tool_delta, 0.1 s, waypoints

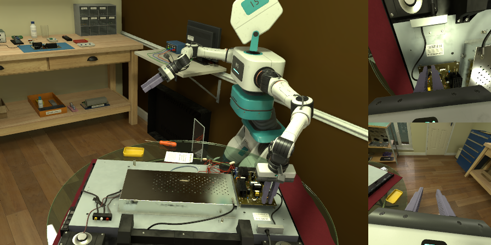R -175 620 1765, -78 58 -24, -28 1 96, 44. L 364 786 1056, 0 98 20, -100 0 -2, 13. Base. Camera 888, 3 42 91, 100 -6 0

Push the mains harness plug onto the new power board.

R500499500 L504499505500500500488 B500500500
